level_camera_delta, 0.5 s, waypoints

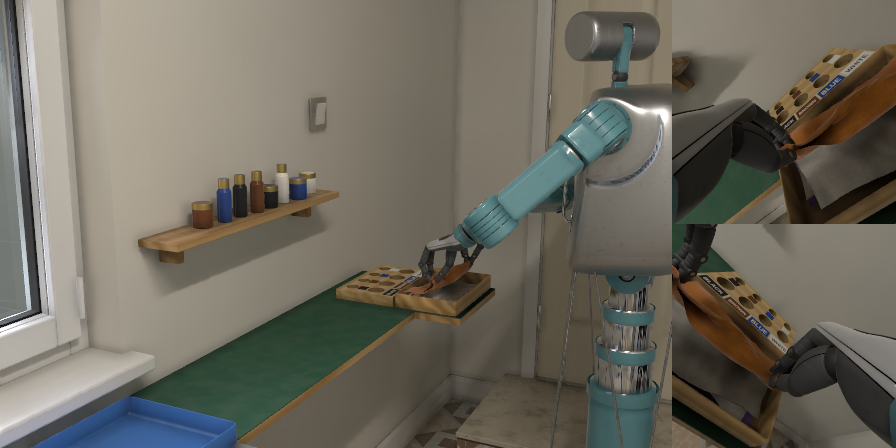R 370 586 2239, -15 99 9, -87 -17 46, 0, tips 16 37 125, 23 48 125, 5 47 125. L 260 596 2080, -15 98 8, 87 17 -46, 1, tips 15 -41 123, 21 -56 125, 4 -57 124. Base. Camera 678, 0 21 98, 100 1 0

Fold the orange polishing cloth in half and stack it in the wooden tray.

R519523490500500501500t501521492i496487493m500494496 L517517491500500500499t502485494i499512495m500504498 B500500500
